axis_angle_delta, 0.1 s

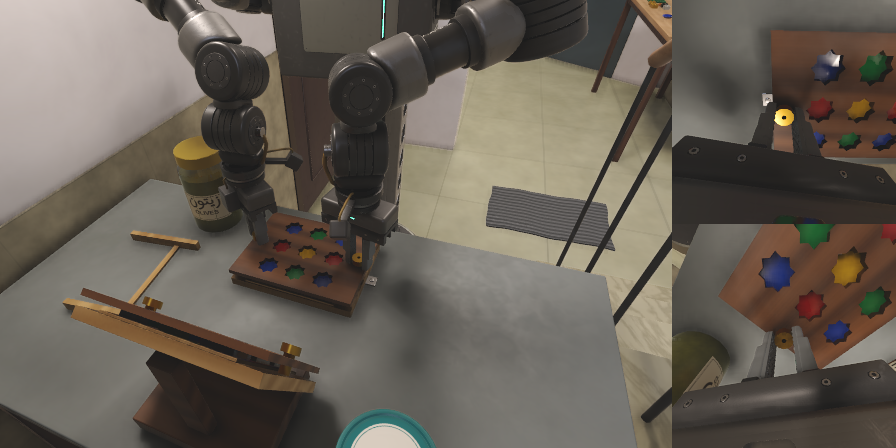R 553 -58 52, 0 0 -100, 63 78 0, 22. L 566 136 50, 0 0 -100, -28 -96 0, 21. Base. Camera 1011 251 517, -72 -25 -65, -29 96 -4

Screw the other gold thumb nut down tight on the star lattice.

right position: 0.0 -0.1 0.0; rotation: 0.00 0.00 -1.00 29.0; gripper: 0.0
left position: -0.1 0.0 0.0; rotation: 0.00 0.00 -1.00 29.0; gripper: 0.0
base: 0.0 0.0 0.0
